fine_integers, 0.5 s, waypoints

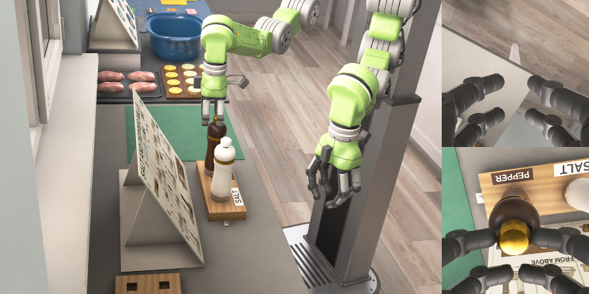R 487 75 193, -1 0 -100, 31 95 0, 26, tips 18 -23 131, 18 20 131, -18 10 131, -18 -10 131. L 384 502 229, 0 0 -100, -26 97 0, 21, tips 18 18 147, 18 -18 147, -18 -18 146, -18 18 147. Base. Camera 994 1253 887, -36 -78 -51, -92 37 8
48708,7507,19277,-4979,-30962,62,2645,1839,-2256,13112,1842,1989,13056,-1842,984,13090,-1842,-986,13066,38394,50191,22905,4139,-31095,-22,2085,1834,1846,14662,1842,-1839,14690,-1842,-1792,14639,-1842,1805,14662,0,0,0

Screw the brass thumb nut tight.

48715,7527,19289,-4976,-30958,65,549,1839,-160,11980,1842,-544,11445,-1842,-1527,11203,-1842,1526,11278,38385,50206,22902,4139,-31093,-27,2117,1833,1831,14658,1842,-1877,14617,-1842,-1731,14638,-1842,1786,14658,9,-6,-1
